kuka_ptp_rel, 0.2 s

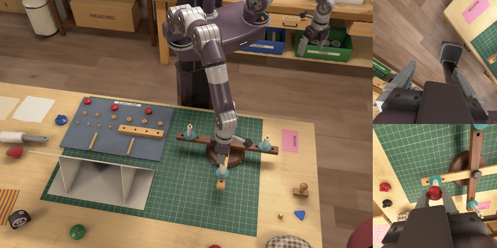R joints 7 60 5 71 0 45 118, 567 -251 210, -1 0 -100, -82 58 1, 35. L joints 35 5 25 124 0 26 -35, 286 345 313, 0 0 -100, 0 -100 0, 94. Torso joints 947. Base. Camera 1168 -665 1311, -57 25 -78, 42 91 -1

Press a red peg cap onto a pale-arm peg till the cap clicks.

R: PTP_REL {A1 0.02, A2 -0.09, A3 0.01, A4 0.07, A5 0.00, A6 0.01, A7 -0.02}
R: GRIP(25.1)
